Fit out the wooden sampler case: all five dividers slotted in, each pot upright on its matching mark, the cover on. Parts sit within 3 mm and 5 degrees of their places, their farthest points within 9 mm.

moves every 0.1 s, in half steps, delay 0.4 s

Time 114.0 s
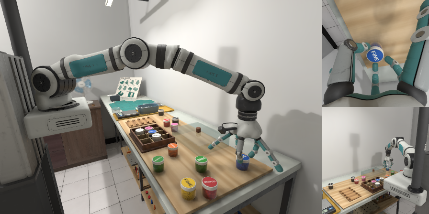C514 R575585379500600500567500574049t500468647i613463629m520526646r480527647l387463629e480488393

Rt500506498i499501502m498497499r503496498l501500502
R498496500t500510496i495502505m496495497r505493497l505502504
R498492500t500512495i494502505m494492496r507491496l506502505
R498486502t500511495i492502507l508503507
R496472502t500512495i494502505r506491496l505502504
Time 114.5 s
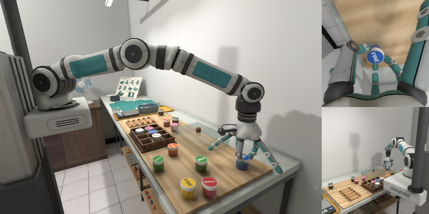C514 R575586379500600500567500574043t500471647i613463629m518524647r482525647l387463629e480488393

R496460502i496501503l503501502
R494450502i497501502l502500501
R490446504
R484448510
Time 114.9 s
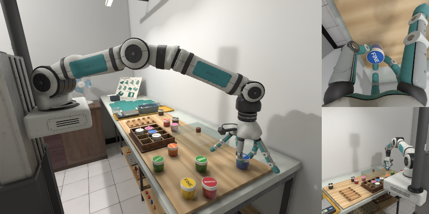C514 R575584379500600500567500574042t500473647i604466637m517524646r483524647l397467638e479486393

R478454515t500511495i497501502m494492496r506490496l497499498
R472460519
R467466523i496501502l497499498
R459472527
